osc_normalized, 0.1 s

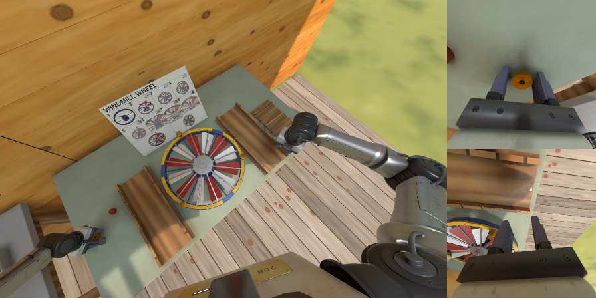R 384 -322 193, 0 0 -100, -76 -66 -1, 37. L 250 573 8, -1 0 -100, -90 44 1, 46. Base. Head -15 69. Camera 214 -14 801, 35 -9 -93, -26 -97 0

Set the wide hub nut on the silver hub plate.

[0.000, 0.000, 0.000, 0.000, 0.000, 0.000, 0.22, 0.000, 0.000, 0.000, 0.000, 0.000, 0.000, 0.80, 0.000, 0.000, 0.000, 0.000, 0.000]
